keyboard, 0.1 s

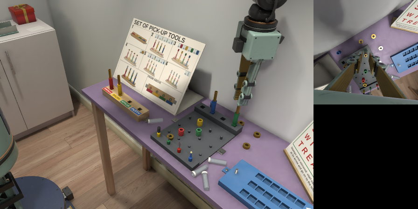R 293 486 705, 0 100 0, 8 0 -100, 25. Camera 637, 1 59 80, 100 -1 0

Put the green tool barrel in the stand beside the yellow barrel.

> f7
